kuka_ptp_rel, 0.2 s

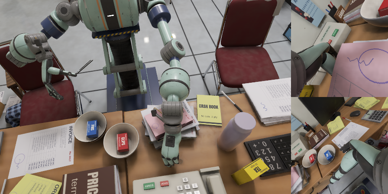R joints 51 60 -27 134 -116 90 -53, 495 -214 177, 34 73 -59, 65 -64 -42, 96, tips 15 -12 123, 21 106 124, 4 106 125, -13 107 122. L joints 75 11 -48 37 42 -55 -11, 820 185 18, 18 20 -96, -90 42 -8, 23, tips 15 -21 124, 15 -75 125, 6 -43 74, -10 -40 66. Torso joints 212. Camera 1001 120 747, -56 -1 -83, 12 99 -9

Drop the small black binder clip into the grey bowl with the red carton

L: PTP_REL {A1 -0.20, A2 0.15, A3 -0.05, A4 0.50, A5 -0.13, A6 -0.12, A7 0.30}
L: GRIP(18.9)
L: SET_thumb({thumb_x 0.0, thumb_y -1.3, thumb_z 0.0})
L: SET_index({index_x 0.0, index_y 1.7, index_z 0.0})
